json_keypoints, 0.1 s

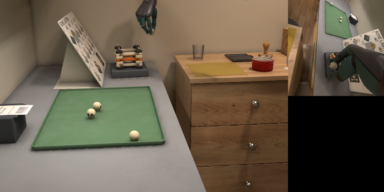R 736 -308 190, -2 -22 -98, 15 96 -22, 21, tips 15 26 122, 23 62 123, 6 62 122, -8 29 65, -17 31 58. Base. Camera 110 1231 431, 38 -87 -31, -92 -39 -2
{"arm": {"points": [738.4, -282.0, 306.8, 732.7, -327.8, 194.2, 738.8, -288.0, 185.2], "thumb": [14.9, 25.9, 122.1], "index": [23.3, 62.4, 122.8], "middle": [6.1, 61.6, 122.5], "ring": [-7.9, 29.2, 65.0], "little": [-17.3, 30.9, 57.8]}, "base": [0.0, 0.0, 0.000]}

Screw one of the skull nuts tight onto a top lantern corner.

{"arm": {"points": [736.4, -283.1, 308.0, 731.8, -321.5, 193.7, 735.6, -296.6, 188.1], "thumb": [16.4, 33.4, 120.6], "index": [22.6, 58.3, 121.8], "middle": [6.1, 59.6, 121.7], "ring": [-7.8, 28.7, 63.8], "little": [-16.5, 31.0, 59.1]}, "base": [5.0, 2.5, 0.000]}
